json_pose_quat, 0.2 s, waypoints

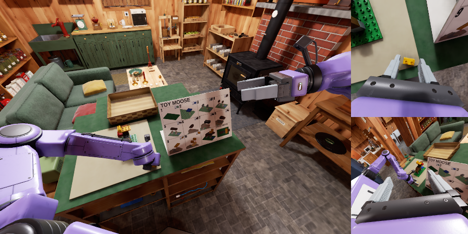R 490 -105 1314, -1 94 -33, 95 -10 -30, 94. L 411 195 897, 30 4 -95, 13 -99 0, 48. Base. Camera 130 17 1522, 70 15 -70, 21 -98 0
{"right": {"position": [0.490, -0.105, 1.314], "rotation": [0.471, -0.660, -0.480, -0.336], "gripper": 0.094}, "left": {"position": [0.411, 0.195, 0.897], "rotation": [0.010, -0.986, -0.062, -0.155], "gripper": 0.048}, "base": [0.000, 0.000, 0.000]}

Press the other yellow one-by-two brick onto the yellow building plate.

{"left": {"position": [0.411, 0.195, 0.882], "rotation": [0.010, -0.985, -0.062, -0.159]}}
